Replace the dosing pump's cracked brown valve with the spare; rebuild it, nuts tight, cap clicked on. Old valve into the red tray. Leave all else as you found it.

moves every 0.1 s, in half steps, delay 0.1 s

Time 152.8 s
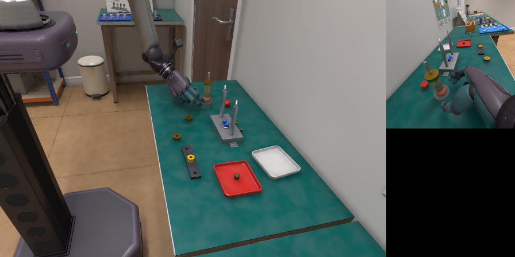C537 R511614451572568515520500402057t515511624i524583625m506583625r490540566l479539559e448495468

R526526503m500495500
R516516502t500504500i500495500m500495500
Rt500504500i500495500m500495500
Rt500499500i500501500m500495500
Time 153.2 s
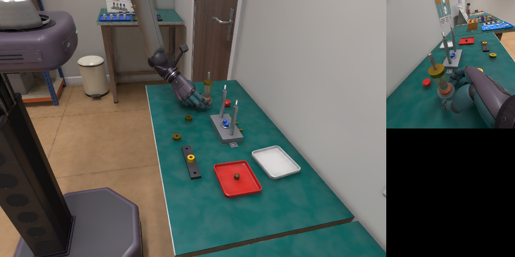C537 R515619451572568515520500402045t515516624i524577625m506575625r490540566l479539559e451501467

Rt500501500i499500500m501500500
Rt500506499i499497499m500498499r500500499
Rt501511499i499494500m500496499r500500497l501500498
R500494498t501513498i500493499m500494498
R500488498r500500497l501500497
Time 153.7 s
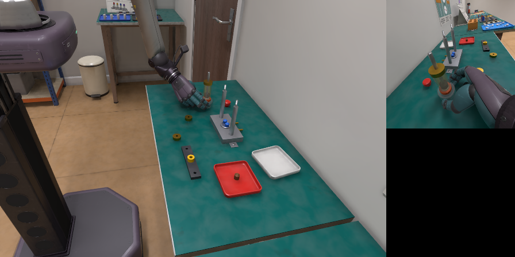C537 R516619452572568515520500402043t515517624i523577625m506575625r490540564l479539558e451501467

R500480498t501513498i500492499m500493499r500500497
R500472496l501500498
R498464496r500500497l500500498
R498460498l500500498
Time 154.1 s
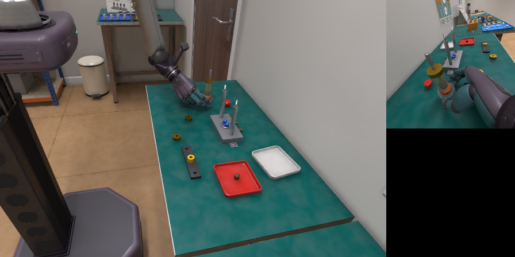C537 R516615451572568515520500402043t514517624i524576625m506574625r490540561l479539555e451498466

R498458498
R498460498r500501498l500501498e490466497
R500464498
R500470498
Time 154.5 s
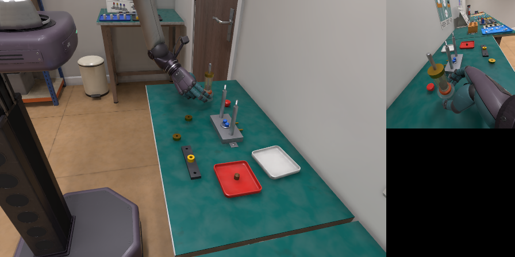C537 R516609452572568515520500402043t514517624i524576625m506574625r490541558l479540553e450492465

Rt502513498r500501498l500501499
hold
hold
Rr499502499l500501499
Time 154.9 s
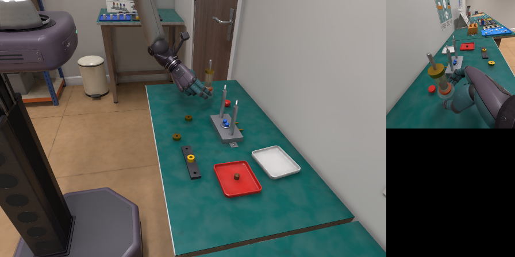C537 R516607452572568515520500402043t515517624i524576625m506574625r490541556l478541552e450490465

hold
hold
R495496488
R490496477
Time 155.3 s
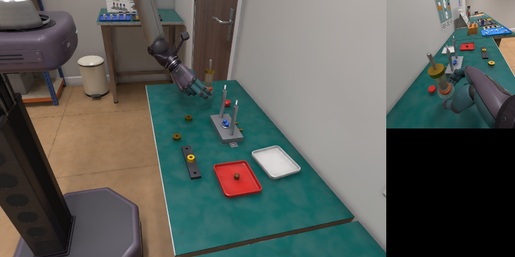C537 R516607451572568515520500402043t515517624i524576625m506574625r490543556l478542551e449490465

R486496463
R481498452
R479498438
R476498424
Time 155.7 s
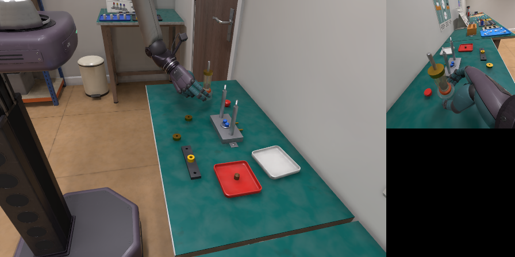C537 R513607445572568515520500402043t515517624i524576625m506574625r490543556l478542551e449489465

R481498414t503514498
R488496405
R500498401e515510492
R510498400
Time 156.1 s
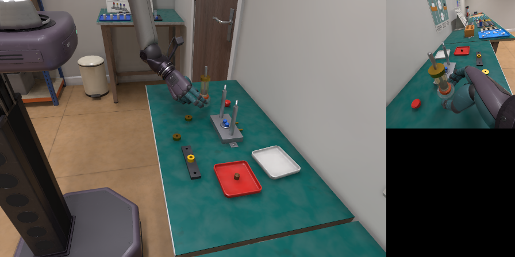C537 R512607432572568515521500402043t516517624i524576625m506574625r490543556l478542551e451490464

R516498400
R520498401
R527498409
R534498422
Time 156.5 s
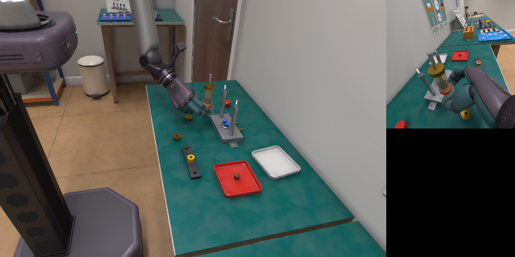C537 R515607417572568515520500402043t516517624i524576625m506574625r490543556l478542551e456492461

R547498445
R557498468e526510479
R561498488
R557498502
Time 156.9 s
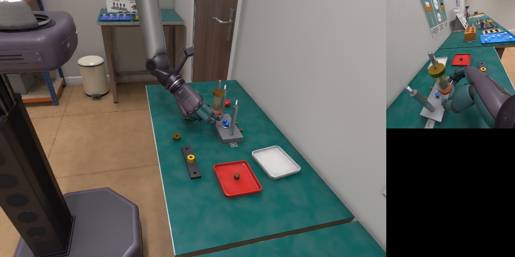C537 R522607410572568515520500402043t516517624i524576625m506574625r490543556l478542551e460493457

R547498505
R535498506502500498500
R521498504
hold
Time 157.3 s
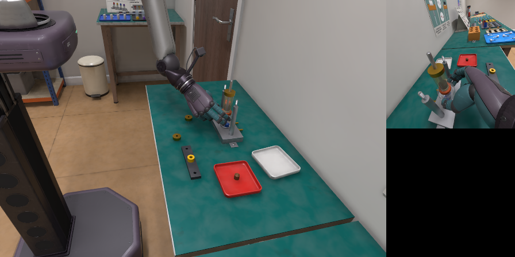C537 R530607411572567515520500402043t516517624i524576625m506574625r490543556l478542551e462494456

hold
R500498498500500500500
hold
Rt501514498
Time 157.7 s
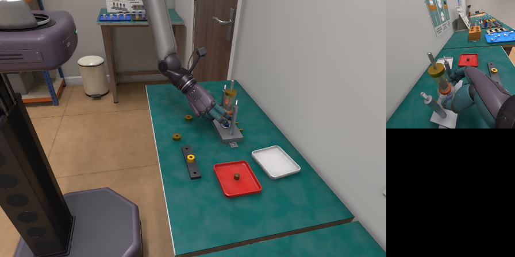C537 R530607411572567515520500402043t516517624i524576625m506574625r490543556l478542551e462494456

hold
R498502498
R498506498498500498500
R498512498
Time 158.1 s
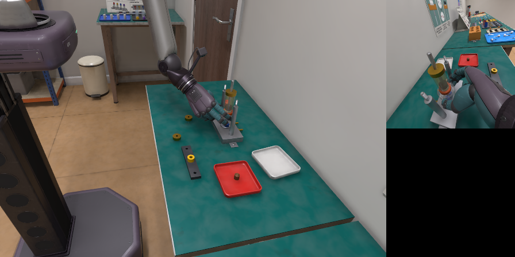C537 R530608411572567515520500402043t515517624i524576625m506574625r490543556l478542551e462495456

R498518498
R498522498500500500500
R498524496
R500522496
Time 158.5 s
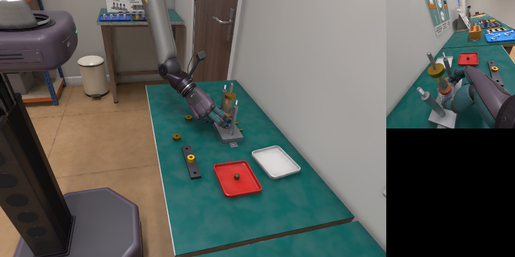C537 R530611411573567514520499402043t515517624i524576625m506574625r490543556l478542551e463498456

R500518498
hold
R498506498
hold
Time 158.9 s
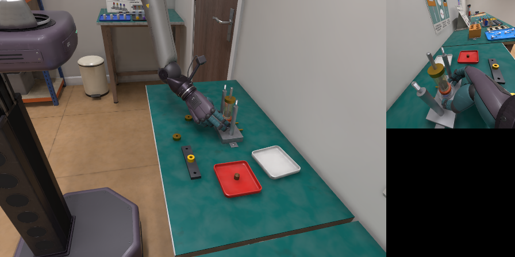C537 R530614411573567514520499402043t515517624i524576625m506574625r490543556l478542551e464501456

hold
Rt501510499i499495500m499496499
Rt500503500i500498500m500498500
Rt500499500i500501500m500501500
Rt500497500i500503500m500503500
Rt500495500i500505500m500505500
Ri500505500m500508500r500498504l501498504
Rt500498500i500502500m500507500r500499504l500499503
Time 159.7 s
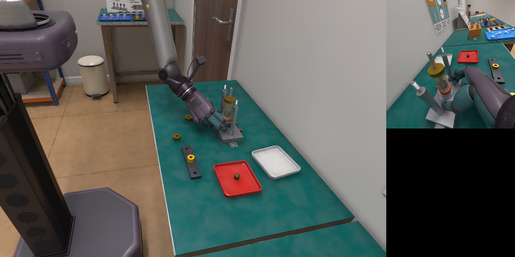C537 R530614411573567514520499402051t515513625i524581626m506578626r490543556l478542551e464501456

Rm500506500r500498507l501498506
R498498496r500500504l500500503
R491490495r500500503l500500503
R481480494m500499500r500500502l500500502
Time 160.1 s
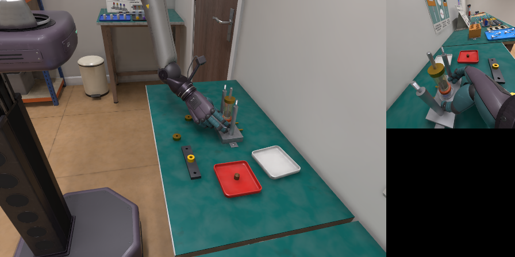C537 R530614411573567515520499402056t515512625i524582626m506585625r490541563l478540557e464500456

R467468491m500497500r500500502
R455460491t500501500r500500502e479462510
R449452489l501500501
R446452485498498500500r500499501
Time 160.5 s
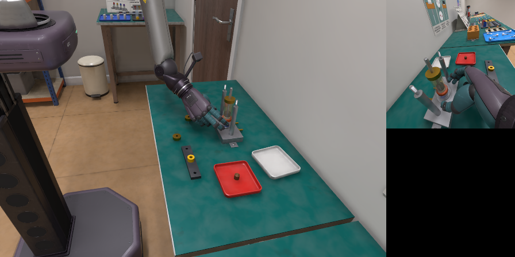C537 R525609410573567515520499402055t515512625i524582626m506582626r490541565l478540559e461495457

R455462476492486505500
R468478467487474509500t500505500i500495500m500495500
R478490460481464512500
R484496457479458514500i500495500m500495500l500499500
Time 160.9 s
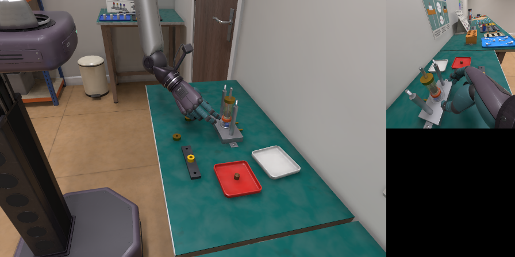C537 R519604407569570517528496404049t516515625i524579626m506579626r490540566l479540559e461491456

R483498455477456514500t499504500i500495500m500495500
R483498455477456514500t499500500i500499500m500499500
R483500455477456514500t500505499i499497499m500497499
R485500457479456514500t500503500i500498500m500498500
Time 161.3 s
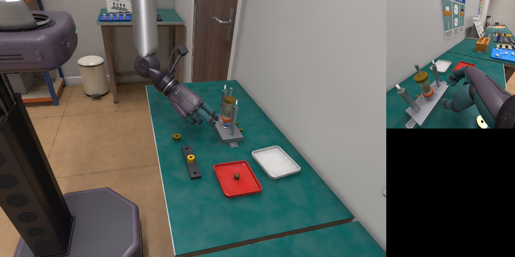C537 R516604401559577523550487414042t515518625i524575626m506575626r490540566l479539559e465493452

R485500457479456514500t500504499i500497499m500497499e528518475
R485500457477456514500t500508499i500495499m500495499r500500498l500501498
R484500457477456514500t500499500i500501500m500501500r500500501l500500501
R484500457477456514500i500502501m500502501r500500501l500500501
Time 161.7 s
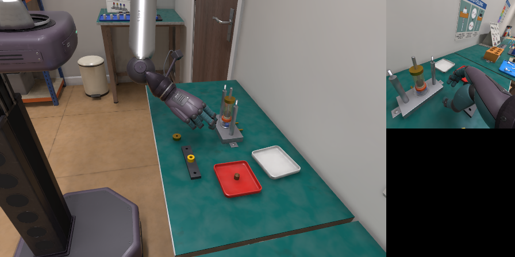C537 R514604395546585526570483431030t515525624i524570624m506570624r490540565l478539558e469496448

R486500459477456514500t500496501
R486502459478456516500
R486502459478456516500
R486502459477456514500e520530478
